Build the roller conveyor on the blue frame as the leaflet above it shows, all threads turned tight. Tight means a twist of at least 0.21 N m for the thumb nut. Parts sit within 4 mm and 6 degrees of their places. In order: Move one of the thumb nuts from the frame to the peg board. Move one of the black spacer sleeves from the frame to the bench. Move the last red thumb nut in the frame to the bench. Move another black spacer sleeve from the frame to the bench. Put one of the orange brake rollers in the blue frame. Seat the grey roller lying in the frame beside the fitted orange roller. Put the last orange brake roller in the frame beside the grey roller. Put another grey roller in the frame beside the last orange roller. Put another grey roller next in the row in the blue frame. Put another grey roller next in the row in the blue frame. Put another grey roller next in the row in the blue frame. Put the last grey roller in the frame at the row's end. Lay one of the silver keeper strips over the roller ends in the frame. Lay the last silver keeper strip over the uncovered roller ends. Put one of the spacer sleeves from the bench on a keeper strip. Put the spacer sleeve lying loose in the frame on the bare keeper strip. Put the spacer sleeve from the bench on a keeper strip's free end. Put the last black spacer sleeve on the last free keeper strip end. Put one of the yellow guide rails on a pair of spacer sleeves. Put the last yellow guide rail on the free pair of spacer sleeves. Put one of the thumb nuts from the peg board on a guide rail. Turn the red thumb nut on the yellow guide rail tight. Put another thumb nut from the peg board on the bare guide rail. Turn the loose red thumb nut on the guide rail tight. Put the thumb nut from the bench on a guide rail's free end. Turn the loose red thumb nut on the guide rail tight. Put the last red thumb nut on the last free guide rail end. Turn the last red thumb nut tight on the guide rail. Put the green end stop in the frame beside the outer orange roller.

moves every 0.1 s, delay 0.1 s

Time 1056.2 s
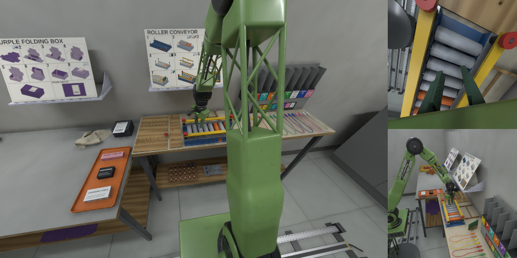C542 R509643408495600503432494573036e525487338

B501533500
B500519500
hold
hold
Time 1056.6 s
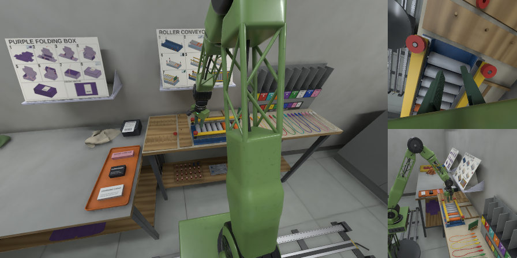C542 R509643408495600503432494573036e525487338

hold
hold
hold
R491501500500496500503
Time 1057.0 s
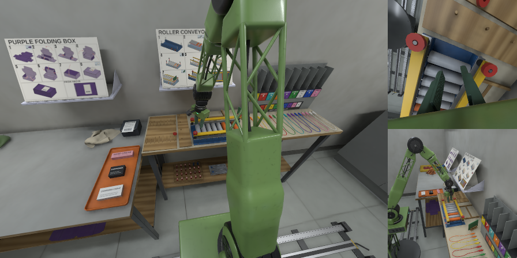C542 R509643408495600503432494573036e525487338

R481502499501491500500
R472504498501487501500
R467504498501485501500
R464505499501483501500
